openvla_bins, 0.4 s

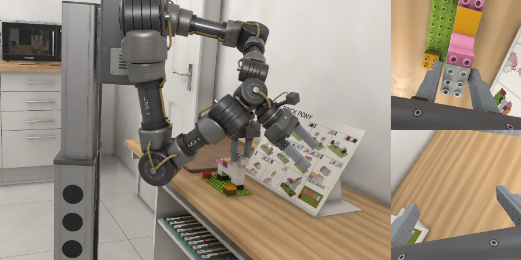R 284 59 1170, 71 70 0, -37 37 -85, 110. L 149 91 1557, -7 97 24, 89 -5 45, 38. Base. Camera 566, 7 -97 -24

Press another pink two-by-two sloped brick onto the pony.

128 128 128 128 128 128 255 126 107 128 128 132 128 89 128 128 128
